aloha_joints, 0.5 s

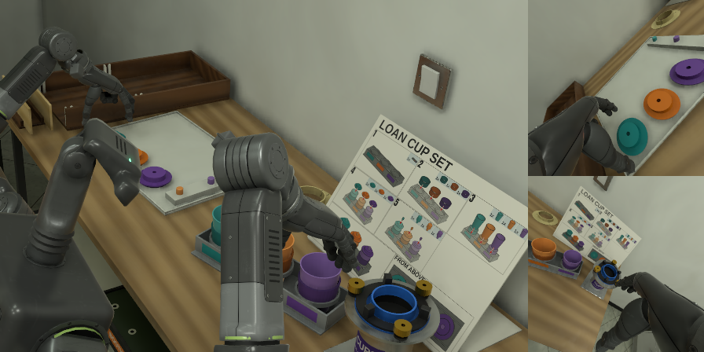R joints 169 60 -81 98 -74 116 -137, 395 -311 1123, 0 0 -100, 100 0 0, 96, tips 15 -12 123, 21 106 124, 4 106 125, -13 107 122, -28 104 102. L joints 136 95 -78 85 94 -92 -14, 436 600 913, 0 0 -100, -100 10 0, 92, tips 15 7 124, 24 -100 125, 6 -100 126, -10 -41 66, -21 -39 60. Torso joints 78. Base. Camera -106 -975 1759, 46 72 -51, 86 -50 8
[2.380, 1.652, -1.364, 1.475, 1.641, -1.598, -0.251, 0.95, 0.015, 0.007, 0.124, 0.024, -0.100, 0.125, 0.006, -0.100, 0.126, -0.010, -0.041, 0.066, -0.021, -0.039, 0.060, 2.942, 1.044, -1.406, 1.712, -1.295, 2.016, -2.394, 1.00, 0.015, -0.012, 0.123, 0.021, 0.106, 0.124, 0.004, 0.106, 0.125, -0.013, 0.107, 0.122, -0.028, 0.104, 0.102, 0.078, 0.000, 0.000, 0.000]

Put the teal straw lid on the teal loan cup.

[2.338, 1.685, -1.402, 1.512, 1.658, -1.519, -0.252, 0.69, 0.015, -0.006, 0.124, 0.024, -0.089, 0.125, 0.006, -0.089, 0.125, -0.010, -0.041, 0.065, -0.021, -0.039, 0.059, 2.942, 1.044, -1.406, 1.712, -1.295, 2.016, -2.394, 1.00, 0.015, -0.012, 0.123, 0.021, 0.106, 0.124, 0.004, 0.106, 0.125, -0.013, 0.107, 0.122, -0.028, 0.104, 0.102, 0.078, 0.000, 0.000, 0.000]
